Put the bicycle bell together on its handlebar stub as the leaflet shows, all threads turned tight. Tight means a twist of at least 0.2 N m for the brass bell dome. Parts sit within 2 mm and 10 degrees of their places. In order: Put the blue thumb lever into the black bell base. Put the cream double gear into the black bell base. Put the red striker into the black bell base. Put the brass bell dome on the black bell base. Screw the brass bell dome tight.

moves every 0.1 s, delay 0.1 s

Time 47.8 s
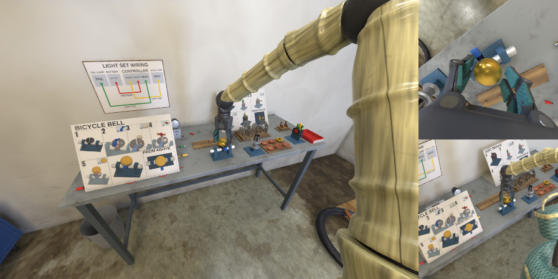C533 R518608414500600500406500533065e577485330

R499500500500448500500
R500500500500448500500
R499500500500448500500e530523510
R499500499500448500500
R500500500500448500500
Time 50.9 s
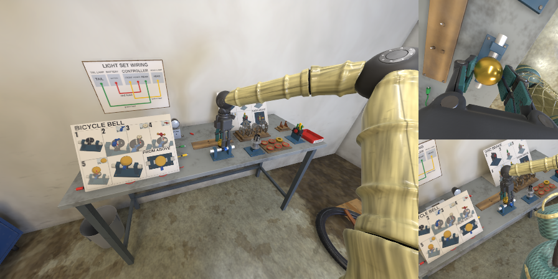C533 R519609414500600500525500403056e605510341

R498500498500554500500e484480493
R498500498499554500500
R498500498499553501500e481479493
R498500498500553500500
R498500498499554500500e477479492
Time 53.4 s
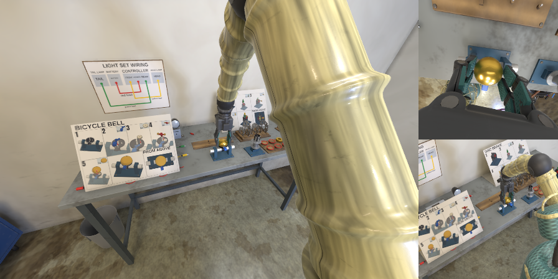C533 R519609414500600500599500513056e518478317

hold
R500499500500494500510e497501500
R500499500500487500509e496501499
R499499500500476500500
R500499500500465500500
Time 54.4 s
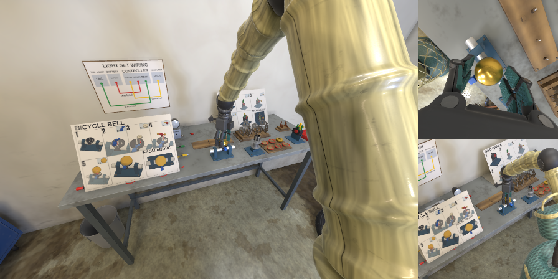C533 R519608414500600500531500595065e540476321

R499500499500448500500e544504510
R500500500500448500500
R500500500500448500500
R499500500500448500500e543512510
R499500499500448500500
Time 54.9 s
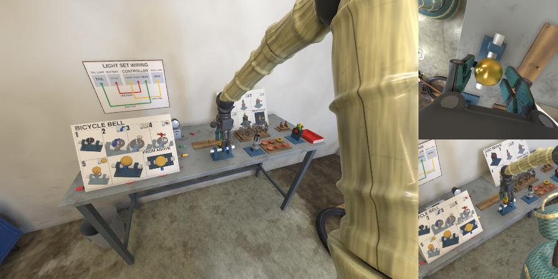C533 R518608414500600500437500577065e563480327

R500500499500448500500
R499499500500448500500e538517511
R499499500500448500500
R500500500500448500500e535521511
R500500500500448500500
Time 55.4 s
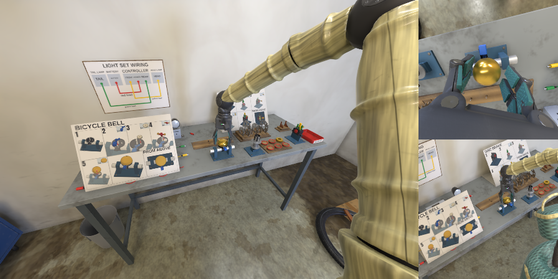C533 R518608414500600500400500499065e584489332

R499500500500448500500e530522511
R499500499500448500500
R500501499500448500500e525523509
R499500500500448500500
R499500500500448500500e521522508
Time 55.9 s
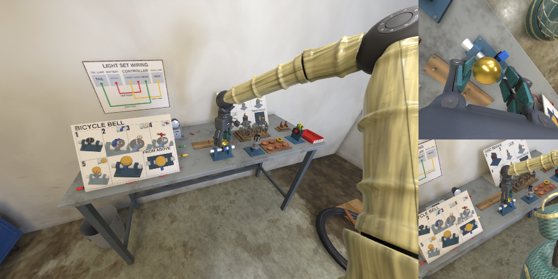C533 R519608414500600500447500415065e598501338

R499499499500448500500
R500500499500448500500e518521507
R499500500501447500500
R499500500501448500500e514520507
R499500499500448500500
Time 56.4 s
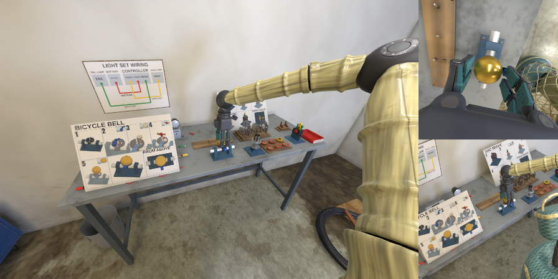C533 R518608414500600500542500409065e607512341

R500500500500448500500
R500500500500448500500e511519505
R499500499500450500500
R499501500500462500500
R500501500500476500500
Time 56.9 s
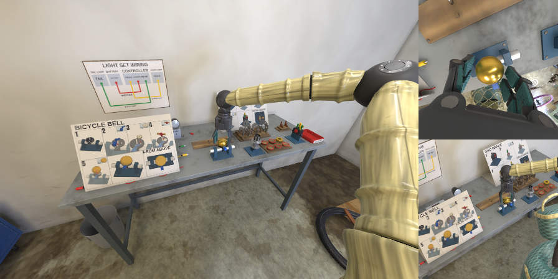C533 R518608414500600500599500487065e612521344

R499500499501489500500
R499500499501497500500
hold
hold
R500499501500506500485e500501501
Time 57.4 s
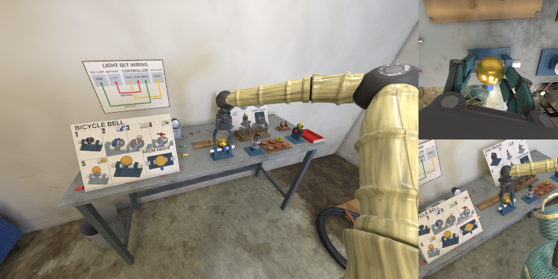C533 R518609414500600500600500497065e612521344

R500499501500513500500
R500500500500524500500
R497500499500535500500e494490498
R497500499499544500500
R497500499499551501500
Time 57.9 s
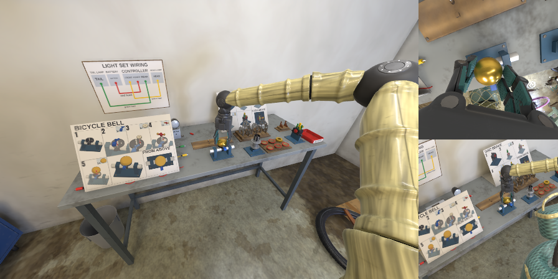C533 R519609414500600500585500447055e610518343

R497500499500553501494e489483494
R497500499500553500500
R498500499500554501500e487482494
R497500499500554501500
R498500499500554500500e483480494
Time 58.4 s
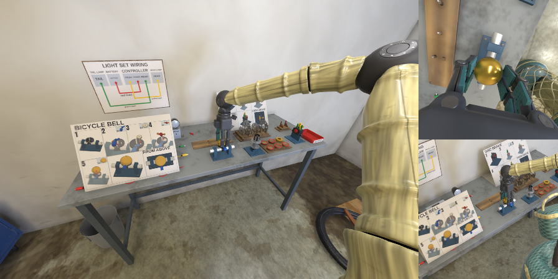C533 R519608414500600500501500400055e603507340

R497500499500554500500
R498500499500554500500e480479492
R498500499500554501500
R498500499500553501500
R498500499499554500500e472478491
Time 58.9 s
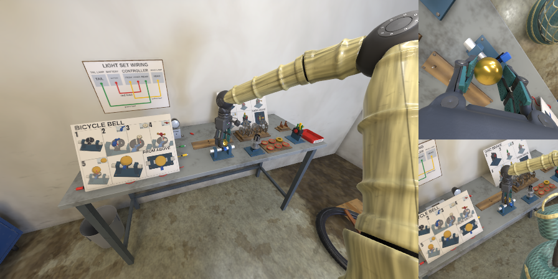C533 R519608414500600501415500447055e591495335

R498500499499554500500
R498500499500554500500e469479491
R498500499500554500500
R498500499500554501500
R498500499500554501500e463483489
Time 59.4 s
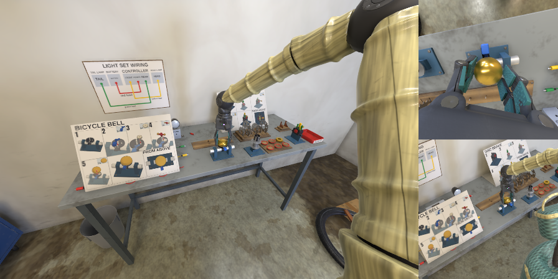C533 R519609414500600500410500544055e574484330

R498500499500554500500
R499500499500553500500e459486489
R499500499500554500500
R499500499500554500500e457491490
R499500500500554500500
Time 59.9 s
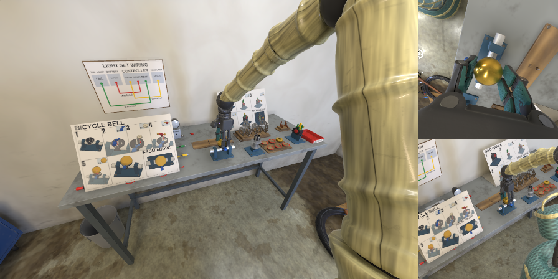C533 R519608414500600500490500600055e552477324

R499500500500553500500
R499500500500553499500e455498491
R499500500500553499500
R500500500500553500500
R500500500500553500500e455505492
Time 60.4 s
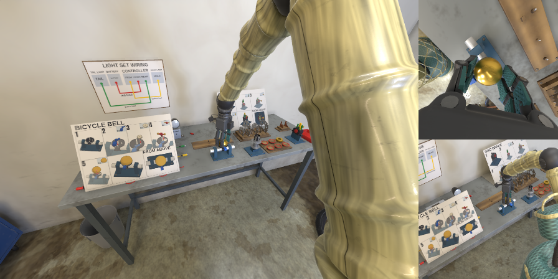C533 R518608414500600500579500561055e528476319

R500500500500550500500
R500500500500531500500
hold
hold
hold
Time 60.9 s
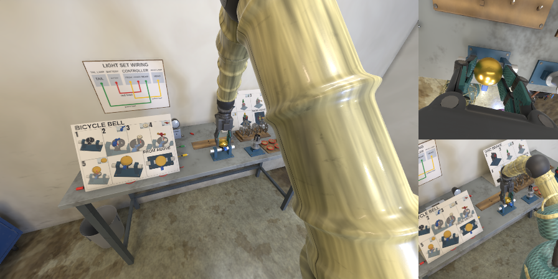C533 R518608414500600500598500518055e516479317

hold
R500499500500494500510
R500499500500487500500
R500499500500476500500e522496504
R500499500500465499500
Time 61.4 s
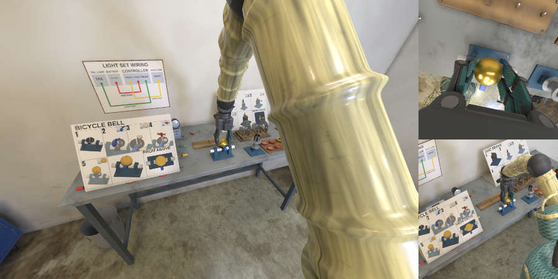C533 R519608414500600500593500537055e521477318

R500499500500455500500e538495507
R499499500500448500500
R500499500500445500500e546498509
R500499499500446500500
R499500499500446500500e546504510
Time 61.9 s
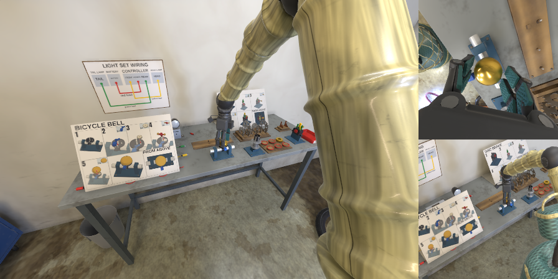C533 R519608414500600500523500597065e544476322

R499500500500446500500
R500500500500446500500e545509511
R499500499500446500500
R499500499500446500500e543514511
R499500500500445500500
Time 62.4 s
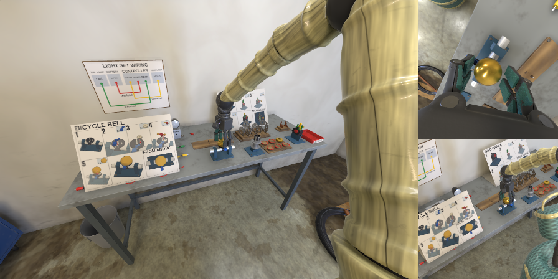C533 R518608414500600500428500569065e568481328

R500500500500445500500e540519512
R500500500500446500500
R499499500500446500500e535522511
R499499500500446500500
R499500499500446500500e531523511
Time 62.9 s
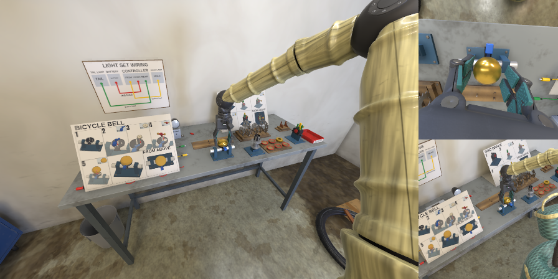C533 R519608414500600500404500473065e587492334

R499500499500445500500
R500501499500445500500
R500500500500446500500e523524509
R499499500500446500500
R499500500500446500500e519523508
